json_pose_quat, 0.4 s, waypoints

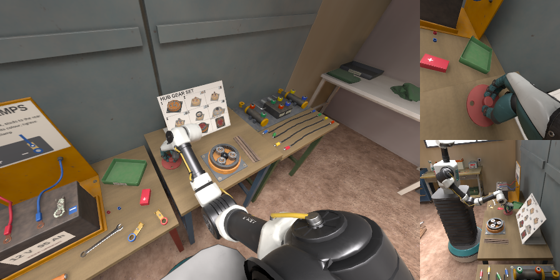R 582 -155 18, 0 1 -100, 76 65 0, 17, tips 15 29 124, 24 61 125, 6 62 125, -10 40 63, -21 39 57. Base. Camera 100 -47 648, 57 -39 -72, -53 -85 4
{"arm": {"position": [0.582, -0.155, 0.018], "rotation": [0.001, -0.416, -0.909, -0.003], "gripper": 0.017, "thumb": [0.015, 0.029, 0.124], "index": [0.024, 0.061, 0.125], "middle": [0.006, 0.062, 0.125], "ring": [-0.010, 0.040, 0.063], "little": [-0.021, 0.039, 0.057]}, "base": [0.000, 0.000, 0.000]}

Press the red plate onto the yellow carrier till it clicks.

{"arm": {"position": [0.582, -0.155, 0.047], "gripper": 0.003, "thumb": [0.017, 0.053, 0.115], "index": [0.021, 0.049, 0.121], "middle": [0.006, 0.050, 0.119], "ring": [-0.010, 0.040, 0.059], "little": [-0.021, 0.040, 0.054]}}
